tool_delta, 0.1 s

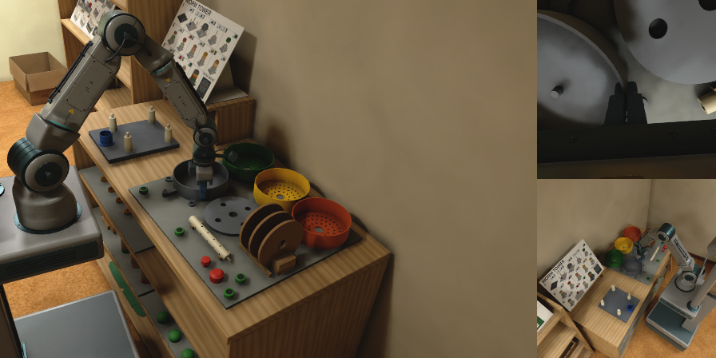R -109 903 1192, 0 100 0, 18 0 -98, 2. Camera 942, 6 57 82, 99 -11 0

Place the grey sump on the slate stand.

R499499486500500500498
